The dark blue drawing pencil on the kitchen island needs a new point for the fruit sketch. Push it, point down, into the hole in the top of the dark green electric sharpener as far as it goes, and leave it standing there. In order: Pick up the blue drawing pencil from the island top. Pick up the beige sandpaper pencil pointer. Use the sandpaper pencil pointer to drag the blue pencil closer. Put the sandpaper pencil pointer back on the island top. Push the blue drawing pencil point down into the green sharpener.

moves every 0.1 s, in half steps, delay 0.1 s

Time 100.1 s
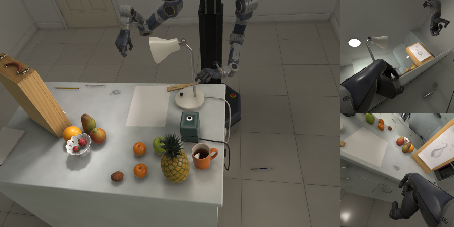C550 R405737574500600500461500408027t516518607i516576608m506543574r490540566l479539560e424744648 L504768531420540455535591520012t515472625i515434625m506457574r490460566l478461559e576769629

L525490527
L526490528
L523492525
L517494517
L509496508500500500500
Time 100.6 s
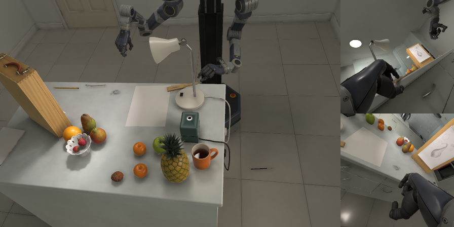C550 R405737574500600500461500408027t516518607i516576608m506543574r490540566l479539560e424744648 L510766537420540455535591520012t515472625i515434625m506457574r490460566l478461559e572766637

hold
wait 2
L502500501t499504501i499495502
Lt499516502i498481502
Lt500530501i500472501
Lt500533498i500470497
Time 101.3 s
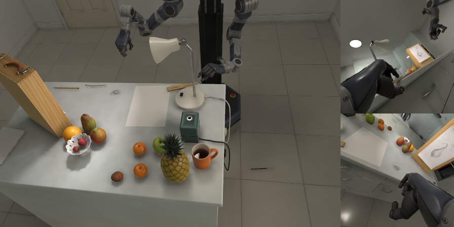C550 R405737574500600500461500408027t516518607i516576608m506543574r490540566l479539560e424744648 L510765537420541455535591520020t515477626i514427627m506457574r490460566l478461559e572765638

Lt500525496i501478496
Lt500513497
hold
hold
L531494501504500501500t500495501i500504501
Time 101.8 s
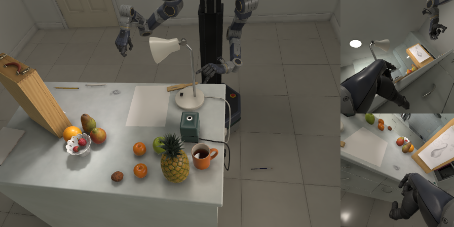C550 R405737574500600500461500408027t516518607i516576608m506543574r490540566l479539560e424744648 L510765537420541455535591520071t515512623i515395624m506457574r490460566l478461559e572765638

L564490497509500502500t500486501i500512501
L586490487516498503500t500484499i500512501e489502491
L595494476523496504500t500487496i500509499e491508477
L598502469526496504500t500490489i500510489e500512466
L595510466527494505500t501489484i501512483e506514460
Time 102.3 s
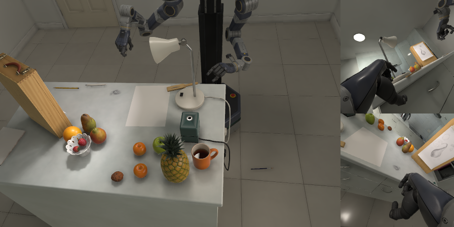C550 R405737574500600500461500408027t516518607i516576608m506543574r490540566l479539560e424744648 L527764534420544459533589531048t515495623i515409625m506457574r490460566l478461559e570766636

L594520465529492504500t501490487i501511484e507514458
L591528465531490501500t501487492i501510492
L587538467531486498500t501490497i501510498
L581548470529484494500t501489499i501511500
L576558473528484492500t500500499i500501499
